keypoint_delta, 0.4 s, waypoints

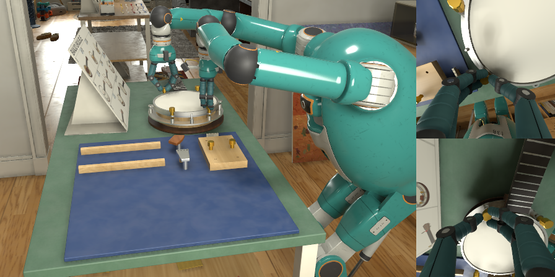R -151 480 1513, 0 100 -1, 92 0 39, 6, tips 0 -13 144, 12 12 145, -12 9 145. L 2 481 1343, 0 100 0, 16 0 99, 4, tips 0 13 144, 12 -4 143, -12 -12 146. Base. Camera 568, 0 41 91, 100 0 0

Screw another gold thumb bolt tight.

R501499502503500516494500483t500523488i500482492m500486494 L502499498513500489489500512t500479488i500508496m500520491 B500500500
